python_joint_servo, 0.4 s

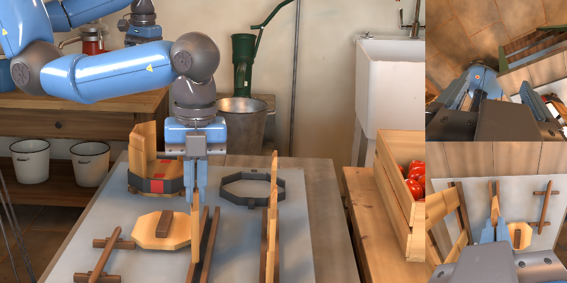R joints 57 14 93 0 -106 58, 314 -587 178, 0 -1 -100, -90 43 0, 8. L joints -7 20 89 0 -109 27, 545 156 203, 0 0 -100, 34 -94 0, 94. Torso joints 825. Base. Camera -122 -1425 603, 46 82 -34, 88 -48 1
right.servo_j([1.003, 0.239, 1.622, -0.008, -1.852, 1.013])
right.gripper.move(0.008)
left.servo_j([-0.126, 0.342, 1.553, 0.000, -1.899, 0.475])
left.gripper.move(0.094)
torso.move(0.825)
base.move(0.000, 0.000, 0.000)

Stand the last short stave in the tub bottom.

right.servo_j([0.774, 0.099, 1.807, -0.002, -1.906, 0.590])
right.gripper.move(0.000)
left.servo_j([-0.126, 0.341, 1.554, 0.000, -1.899, 0.476])
